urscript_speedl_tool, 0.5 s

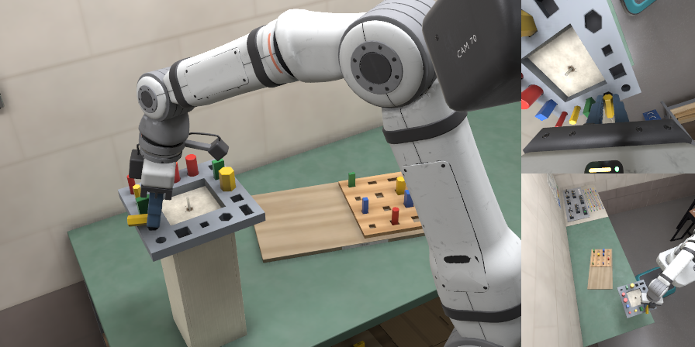R -217 610 791, -25 97 -2, 7 0 -100, 17. Camera 1738, -4 56 83, 100 7 0

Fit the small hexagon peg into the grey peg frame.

speedl(in_tool([0.012, 0.005, -0.004, -0.15, 0.00, -0.60]), a=5)
rq_move(234)
